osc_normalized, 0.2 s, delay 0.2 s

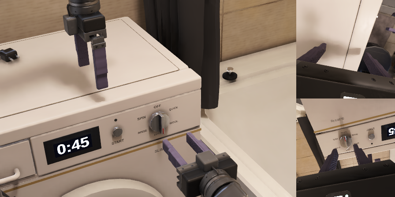R 511 301 769, 2 100 0, -100 2 0, 46. L 388 472 899, 0 0 -100, 0 -100 0, 110. Camera 114 -462 1406, 34 78 -52, 90 -42 -5

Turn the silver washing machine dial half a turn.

[0.000, 0.000, 0.000, 0.000, 0.000, 0.000, 0.17, 0.000, 0.000, 0.000, 0.000, 0.000, 0.000, -1.00]
